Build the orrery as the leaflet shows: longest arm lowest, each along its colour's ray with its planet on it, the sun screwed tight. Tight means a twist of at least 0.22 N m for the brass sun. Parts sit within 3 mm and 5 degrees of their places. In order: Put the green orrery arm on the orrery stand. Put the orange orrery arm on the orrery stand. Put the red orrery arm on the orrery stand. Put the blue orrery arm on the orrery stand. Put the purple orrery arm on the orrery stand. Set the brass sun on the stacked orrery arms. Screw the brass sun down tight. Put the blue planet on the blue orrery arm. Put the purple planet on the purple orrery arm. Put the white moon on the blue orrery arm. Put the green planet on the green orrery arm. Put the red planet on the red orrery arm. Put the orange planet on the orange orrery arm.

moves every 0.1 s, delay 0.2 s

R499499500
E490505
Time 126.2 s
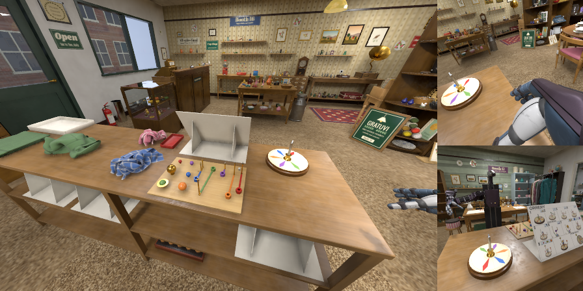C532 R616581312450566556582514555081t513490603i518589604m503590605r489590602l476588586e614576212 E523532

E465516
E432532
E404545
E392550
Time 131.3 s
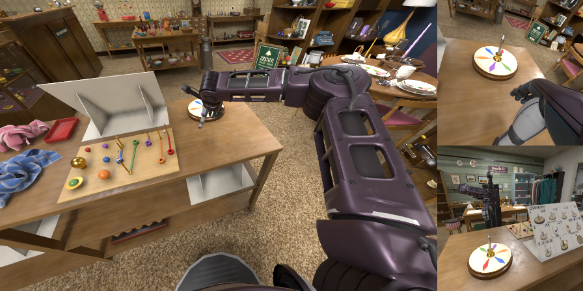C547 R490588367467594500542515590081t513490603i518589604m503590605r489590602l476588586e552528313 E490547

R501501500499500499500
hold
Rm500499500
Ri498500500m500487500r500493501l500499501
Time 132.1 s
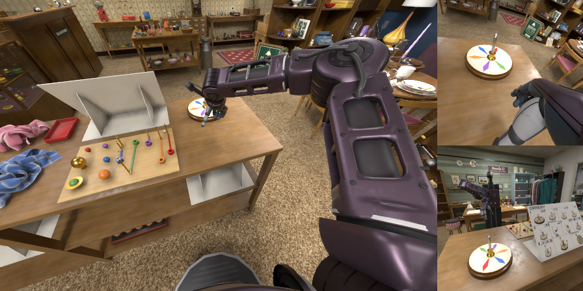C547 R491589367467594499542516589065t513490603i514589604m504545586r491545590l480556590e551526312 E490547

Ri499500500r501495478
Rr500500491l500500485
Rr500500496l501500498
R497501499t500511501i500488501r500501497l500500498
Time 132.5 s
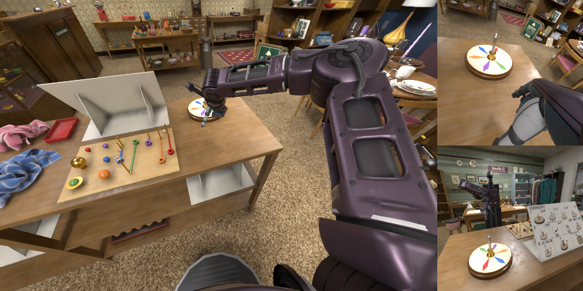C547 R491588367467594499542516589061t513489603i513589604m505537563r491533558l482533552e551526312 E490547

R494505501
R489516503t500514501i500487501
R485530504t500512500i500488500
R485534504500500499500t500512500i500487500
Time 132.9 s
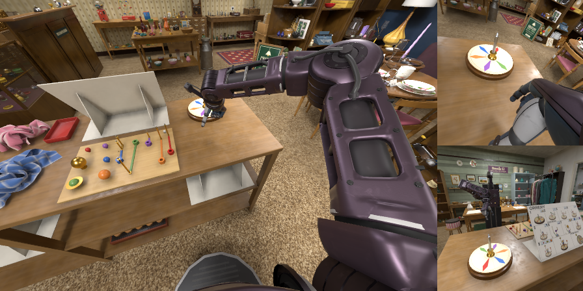C547 R488591368467594499542516589043t513501605i513576605m505537563r491534556l482533551e549528313 E490547

R488527503t500503500i500497500
R492515501t500509499i500493499m500500499r500500499l501500499
Rt500502500i500497500r501500500
R499500499t500503500r501500500
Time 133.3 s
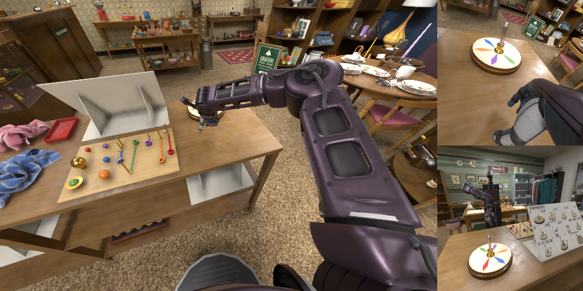C547 R484603370468595498542516589029t513511605i513566605m505537563r491534555l482533550e543535316 E490547

Rt500503500i500496500r500500501
Rt501514498i501486497m500500498r499500498l500500499
Rt500504500i500497500m500499500r499500500l500500501
Rt500498500i500505500m500500501l500500501
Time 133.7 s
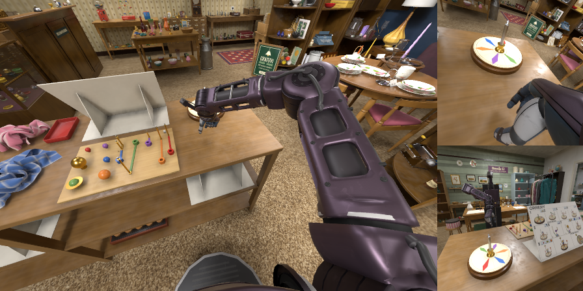C547 R484603370468595498542516589018t513517604i513558605m505537562r492534555l482533550e543535316 E490547

R499498498r500500501l500500501
hold
hold
hold
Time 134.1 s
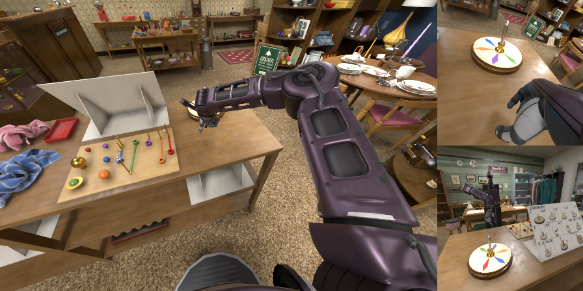C547 R484603370468595499542516589022t513516604i513563605m505537562r491534555l482533550e543535316 E490547

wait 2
R499495498e498493499
R499487499e498485499
R498478499e499479500
R499474499e500476500
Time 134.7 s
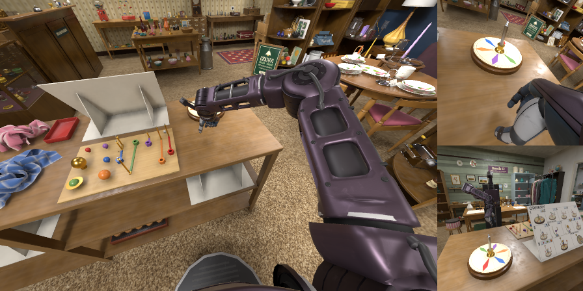C547 R484602370468595499542515589022t513515604i513563605m505537562r491534555l482533550e543535316 E490547

R500474499e500476500
R500475499e501477500
R499477499e500478500
R499478499e500478500
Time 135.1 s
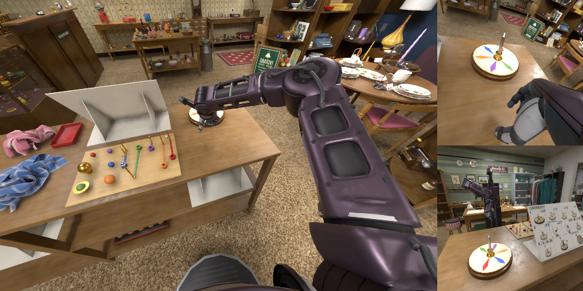C547 R484601370468595499542516589022t513515604i513563605m505537562r491534555l482533550e543533316 E490547

R499482498e499480501
R499490498e499487501
hold
hold
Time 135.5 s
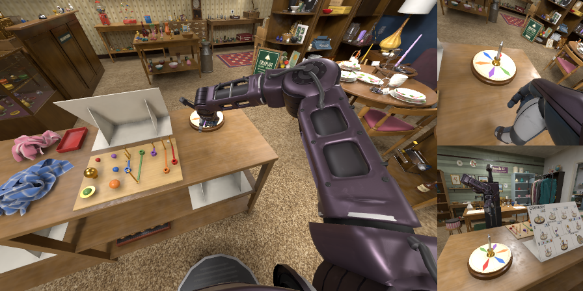C547 R484603370468595499542516589022t513515604i513563605m505537562r491534555l482533550e543534316 E490547

hold
hold
hold
B501498504
B505494514
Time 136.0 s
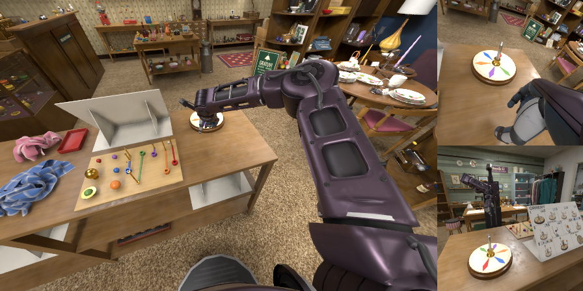C547 R484603369468595499542516589022t513515604i513563605m505537562r491534555l482533550e542534316 E490547

B510489528
B515484541
B519480553
B523476562
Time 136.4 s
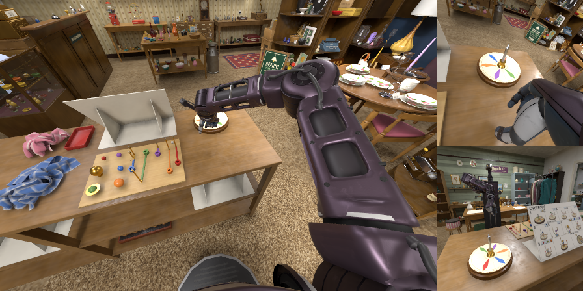C547 R484603370468595499542515589022t513515604i513563605m505537562r491534555l482533550e543534317 E490547

B526473571
B528471576
B529471579
B529471580
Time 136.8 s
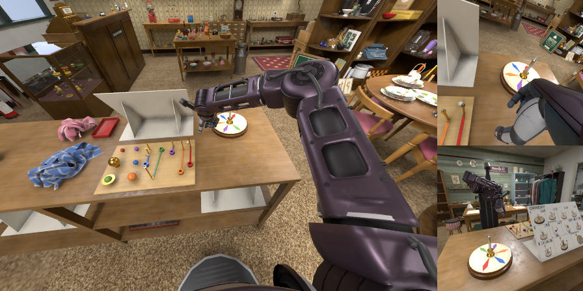C547 R483603370468595499542516589022t513515604i513563605m505537562r491534555l482533550e544534313 E490547

B528471578
B527472573
B524475566
B521478557
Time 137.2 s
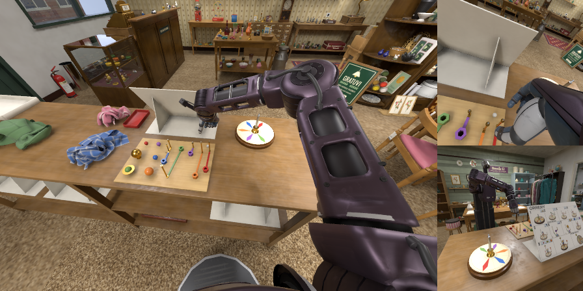C547 R483603369468595498542516589022t513515604i513563605m505537562r491534555l482533550e542534316 E490547

B517482547
B513486536
B507492522
hold
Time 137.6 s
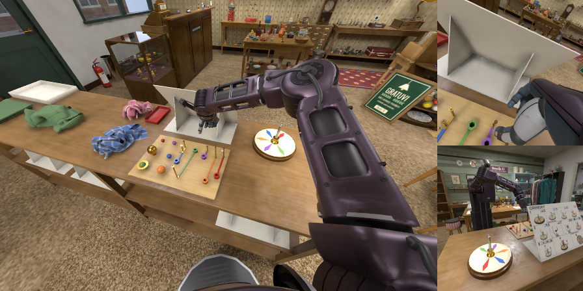C547 R483603369468595498542516589022t513515604i513563605m505537562r491534555l482533550e542534315 E490547

hold
hold
hold
hold
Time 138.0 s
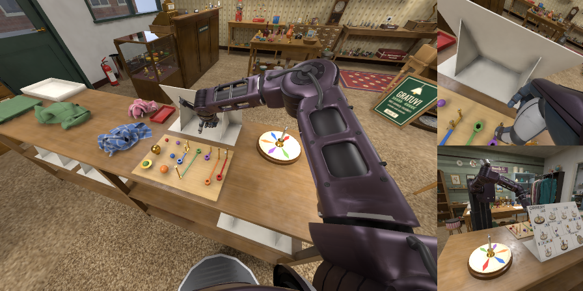C547 R483603369468595499542515589022t513515604i513563605m505537562r491534555l482533550e543534316 E490547

hold
hold
R499501498
R498511498
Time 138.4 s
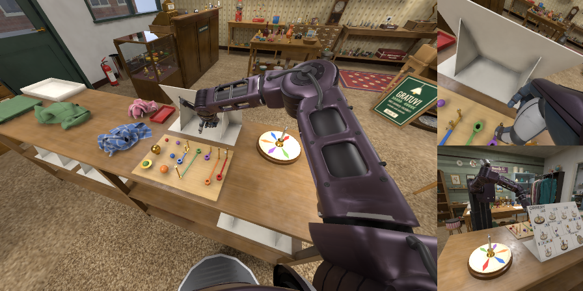C547 R484603369468595498542516589022t513515604i513563605m505537562r491534555l482533550e542534316 E490547

R497525499
R495540499500499500500
R493550498
R494551498501499501500e494539504
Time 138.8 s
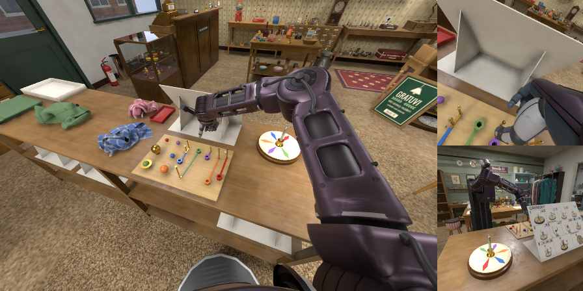C547 R483612370468595498542516590022t513515604i513563605m505537562r491534555l482533550e541540317 E490547

R496544498
R498532498
R498522498
R499511499
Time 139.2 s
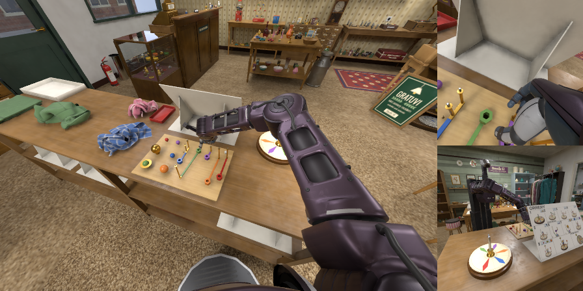C547 R481631369467594498541516590022t513515604i513563605m505537562r491534555l482533550e538554318 E490547

hold
hold
hold
R491505503
R484511506e484519498
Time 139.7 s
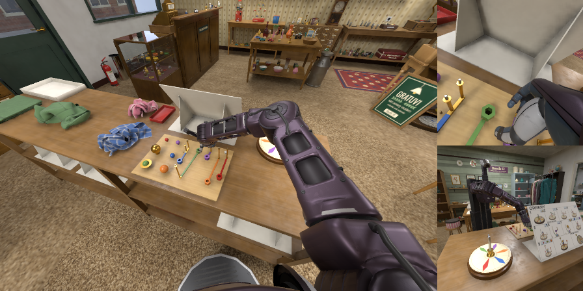C547 R481634369467594499541516590022t513515604i513563605m505537562r491534555l482533550e537556318 E490547

R482514506500499499500e485525496
R487513505e488525496
R492512503
R496510501
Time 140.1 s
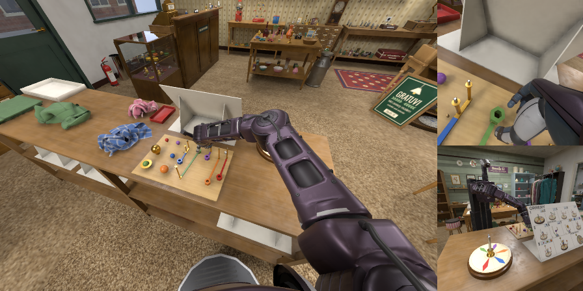C547 R475639372468595498540515590022t513515604i513563605m505537562r491534555l482533550e532565317 E490547

R497506499
R499502499
Ri500500501
hold
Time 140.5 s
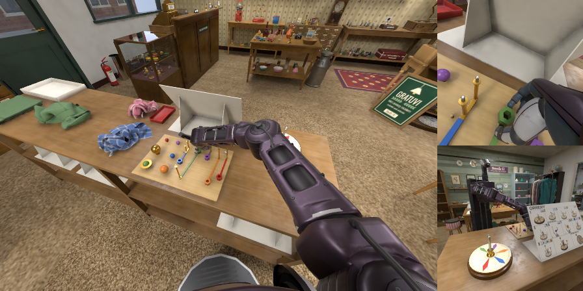C547 R474642373468595499540515590022t513515604i513563605m505537562r491534555l482533550e529568317 E490547

Rt500505501i500497501
Rt500505500i500496500
Ri500495500
Rt500505500i500494500
hold
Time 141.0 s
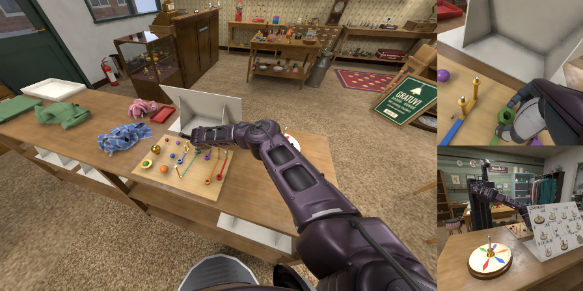C547 R474642373468595499540515590016t513520604i513560605m506537562r491534555l482533550e529568317 E490547

Rt500504500i500495500
Rt500501500i500498500
Rt500511497i501487497m500500499r500500499l500500499
Rt502523492i503477491m500500497r500500497l500500498
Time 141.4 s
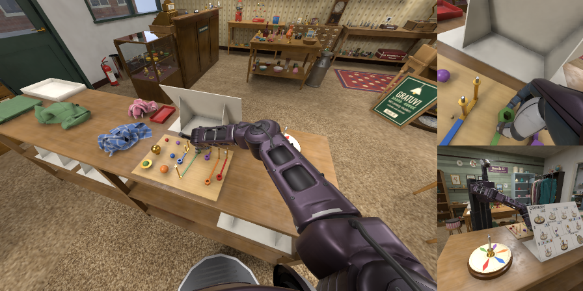C547 R474642373468595499540515590011t513523605i513556606m506537562r491534555l482533550e529568317 E490547

Rt503530487i505470486l501500498
Rm500500497l501500498
Rt504530487i506470486m500500497r500500498l501501498
Rr500500498
Rt503530487m500500497r500500498l500500498
hold
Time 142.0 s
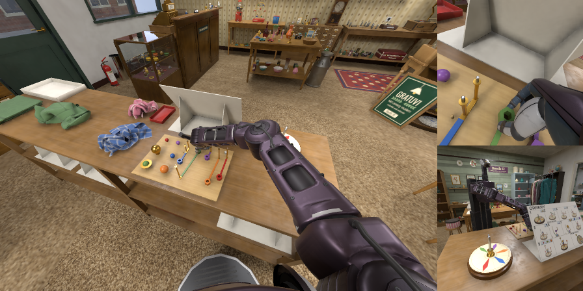C547 R474642373468595499540515590010t513524604i513555605m506537557r492534551l482534547e529568317 E490547

R499498498m500500498r500500498l500500498
R499492498m500500498r500500498
R500484499t503527489i505473488m500500498r500501498l500501498
R500478499t503523491i504477491m500500498r500501498
R500470499t503516495i503484495m500501498
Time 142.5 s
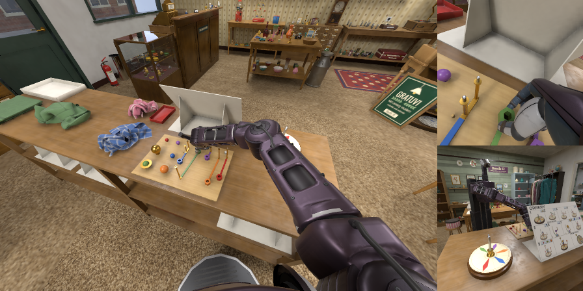C547 R474640372468595498540515590010t512524604i513555605m506537555r492534549l482534545e531566317 E490547

R501461499t503518494i502482494r500501499l500501499e508474504
R510456500t504521493i501479492e518470503
R522456500499499500500t505524491i502477491r500501499
R537465500499498501500t506528489i505475489
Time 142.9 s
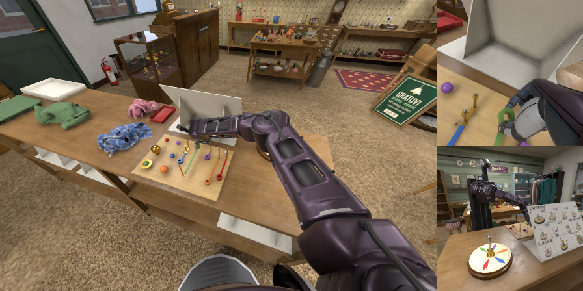C547 R475627372468595499540515590011t511523604i514555605m506538552r492535547l482535543e535556318 E490547

R548476501499497501500t505530487i506472487e549481495
R553486501499496500500t505531486i506471486e549488492
R554490501499496500500e548492489
R554492501499496500500e546493486
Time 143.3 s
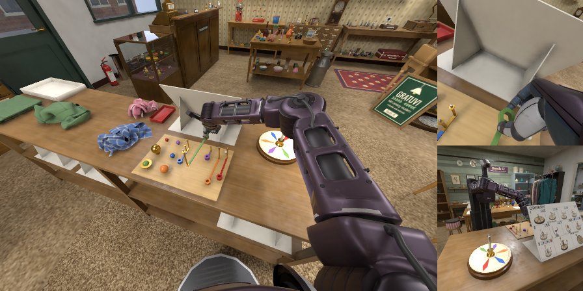C547 R491614373467594497537515592011t512523605i513554605m506538552r492536547l482535543e554549317 E490547

R555491501499497500500e544495484
R556492501499497500500e542498482
R555491501499497500500e539498480
R552492501499497500500e534498480
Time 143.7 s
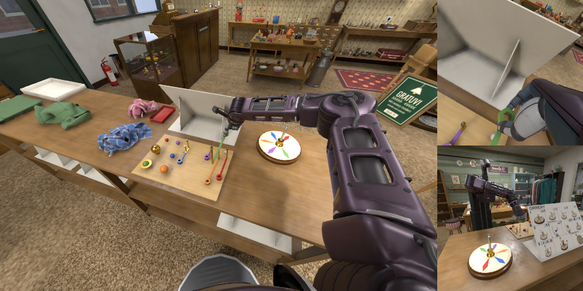C547 R514611374467594495533516593010t512523604i513554605m506538552r492536547l482535543e572547310 E490547

R548492500499497500500e529498481
R544492501499497500500
R544493501499497500500
R544493501500497500500
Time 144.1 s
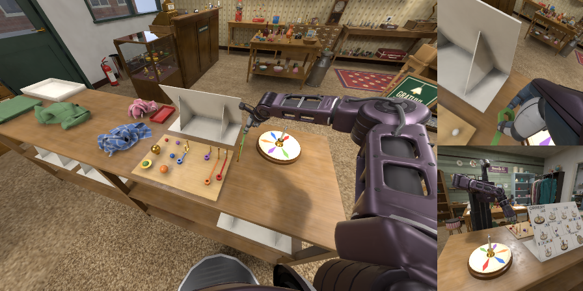C547 R535608375468594493528517594010t513523604i513554605m506538552r492536547l482535543e585546302 E490547

R544493500500498500500
R543493500499498500500
R543493500499497500500
R543492501499497500500
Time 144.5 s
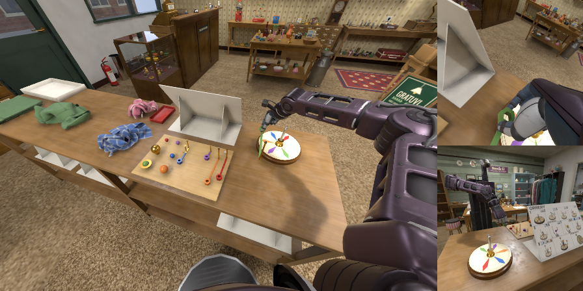C547 R554606375468594491524517595010t513523604i513554605m506538552r492536547l482535543e592548296 E490547

R543492501500497500500e508500491
R543493500500497500500
R543493500
R540493500499498499500
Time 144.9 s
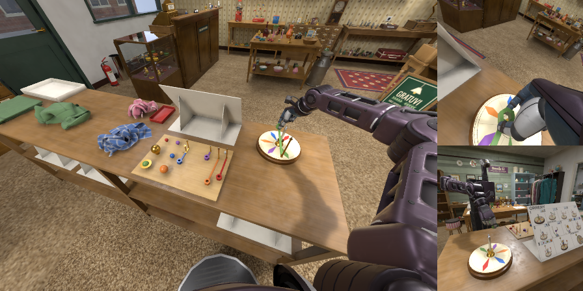C547 R572603376468594489520518596010t513523604i513554605m506538552r492536547l482535543e596549292 E490547

R537493501499498499500
R529494500500498500500
R520496500500498500500
R512497499
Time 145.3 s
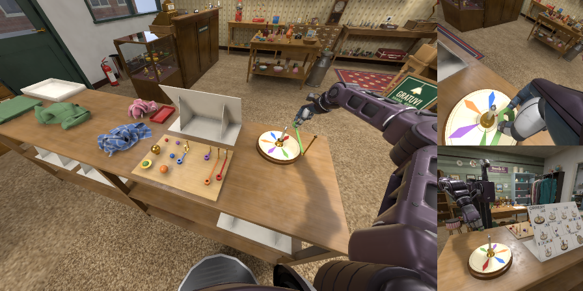C547 R589601377468594488517518597010t513523604i513554605m506538552r492536547l482535543e596551292 E490547

hold
hold
hold
B498497503
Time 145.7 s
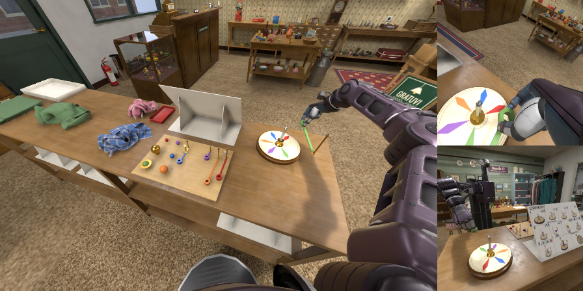C547 R593601377468594487516518597010t513523604i513554605m506538552r492536547l482535543e595551293 E490547

B492490513
B483479526
B475468539
B469458549
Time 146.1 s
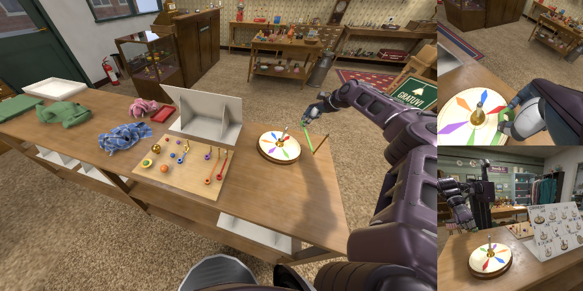C547 R594600377468594487516518597010t513523604i513554605m506538552r492536547l482535543e597551293 E490547

B465452557
B463449561
B463449561
B465452557
